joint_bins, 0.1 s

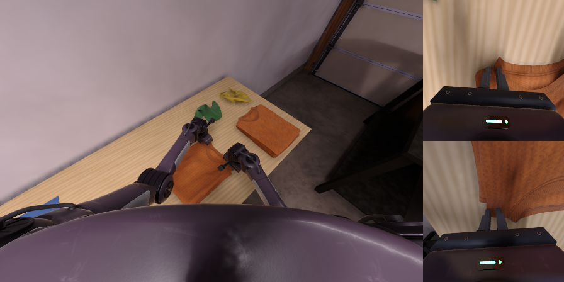R joints -2 6 -20 88 -19 -82 -93, 419 -118 817, 6 -2 -100, 75 67 3, 12. L joints 30 -9 -13 45 -13 -67 -20, 581 32 818, 10 -14 -98, -75 -66 2, 12. Torso joints 880. Base. Head 0 58. Camera 123 -1 1576, 53 0 -85, 0 -100 0

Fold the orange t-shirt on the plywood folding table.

126 127 129 133 127 124 128 28 126 128 130 134 126 123 128 29 128 128 128 128 128 128
